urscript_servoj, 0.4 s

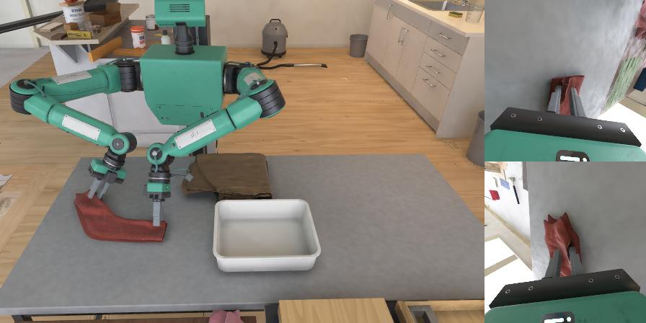R joints 98 36 -111 116 -118 98 46, 568 -229 27, 36 -48 -80, -46 65 -60, 17. L joints 105 15 -119 97 60 -63 7, 679 18 27, 60 2 -80, 80 2 60, 17. Torso joints 506. Base. Camera 1509 338 815, -83 -6 -55, -8 100 1
servoj([1.7182, 0.6280, -1.9421, 2.0258, -2.0554, 1.7173, 0.8011]) # right
rq_move(215) # right
servoj([1.8255, 0.2560, -2.0755, 1.6997, 1.0545, -1.0913, 0.1234]) # left
rq_move(215) # left
set_torso([0.506])
set_base([0.000, 0.000, 0.0000])

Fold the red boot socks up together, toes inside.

servoj([1.7207, 0.6315, -1.9346, 2.0238, -2.0457, 1.7130, 0.7937]) # right
servoj([1.8284, 0.2591, -2.0705, 1.6980, 1.0696, -1.0917, 0.1100]) # left
